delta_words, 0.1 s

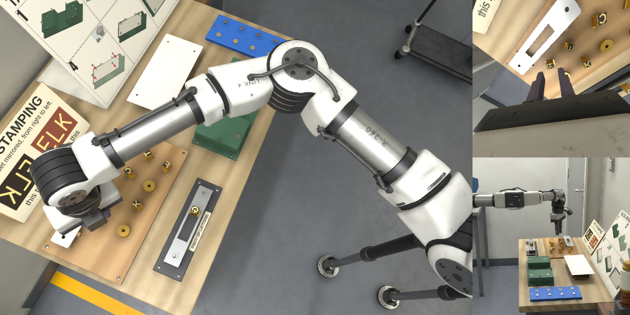R -199 698 170, -5 100 0, 80 4 59, 27. Base. Camera 771, 9 91 40, 99 -10 0

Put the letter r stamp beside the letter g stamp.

R left 3 down 14 ccw 2 tipright 2 B500500500
